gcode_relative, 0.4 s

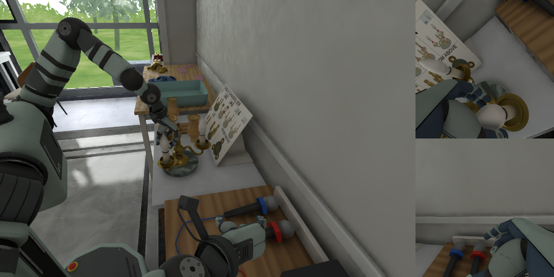R 457 -420 287, 41 72 -57, 87 -49 1, 47, tips 12 -1 104, 12 79 105, 5 37 62, -9 34 55. L 455 35 201, -37 0 -93, -93 1 37, 44, tips 13 -11 104, 20 -68 105, 6 -68 105, -8 -34 55. Base. Camera 273 -600 648, 42 72 -55, 87 -50 1

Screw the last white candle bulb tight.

T1 G91 G1 X0.0 Y0.0 Z0.0 A0.0 B0.0 C0.0 S46.6
T2 G91 G1 X-1.3 Y2.4 Z-0.2 A-0.4 B0.1 C46.8 S44.5
